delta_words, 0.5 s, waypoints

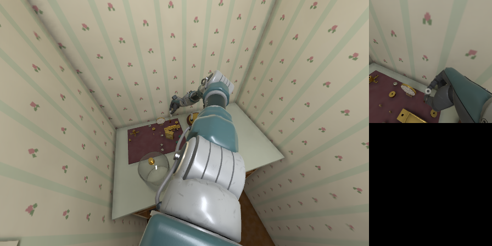R -103 649 678, -46 87 -19, -38 0 92, 4, tips 15 33 124, 16 58 125, 7 45 63, -10 42 56, -22 42 51. Base. Head -73 49. Camera 790, 0 75 66, 100 0 0

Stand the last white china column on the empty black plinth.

R right 156 up 39 away 48 tipnear 1 cw 34 tipright 1 close 4t502515495i503485494m500500500r500500500l501500500 B500500500
